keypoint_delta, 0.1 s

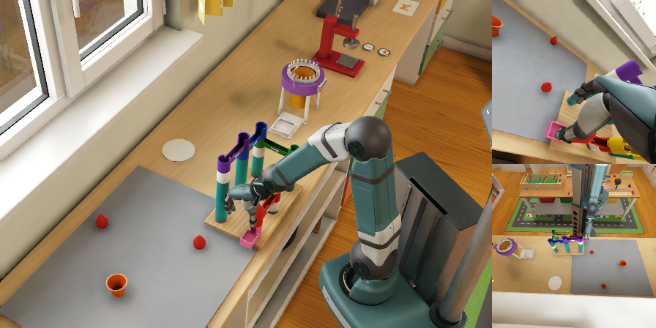R 54 1411 1233, 4 100 -7, -72 8 69, 69, tips 15 5 124, 22 88 125, 4 88 125. Base. Camera 1573, 3 70 72, 100 -5 0

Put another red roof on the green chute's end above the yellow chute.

R456525494504503510487497505t500500500m500500500 B500500500
